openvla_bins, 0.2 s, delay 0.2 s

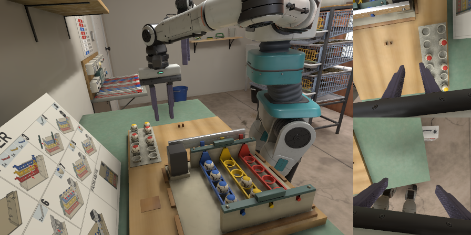R 50 -292 1057, 7 92 39, 13 -40 91, 128. L -42 -6 709, 8 92 39, -97 16 -17, 39. Base. Camera 396, -7 -92 -39

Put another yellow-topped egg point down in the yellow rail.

128 128 128 128 128 128 255 106 124 160 128 128 128 78 128 128 128
